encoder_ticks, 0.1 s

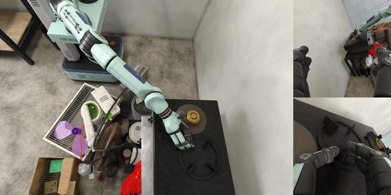R joints 51 60 23 41 104 -14 -76, 767 -904 743, 67 -58 -47, -33 -80 51, 13, tips 0 -18 176, 15 16 177, -15 18 178. L joints -16 12 -21 126 71 74 -94, 557 37 1011, 39 -92 -7, -86 -34 -38, 152, tips 0 92 177, 15 -91 178, -15 -91 178. Torso joints 287. Camera 533 -1012 1481, 2 41 -91, 100 5 5
2630,2728,2315,2514,3231,1891,1185,13,0,-18,176,15,16,177,-15,18,178,1864,2190,1811,3477,2857,2894,973,152,0,92,177,15,-91,178,-15,-91,178,287

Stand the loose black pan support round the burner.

2650,2769,2417,2450,3297,1852,1039,5,0,-15,177,15,12,178,-15,14,178,1864,2190,1811,3476,2857,2894,973,152,0,92,177,15,-91,178,-15,-91,178,287
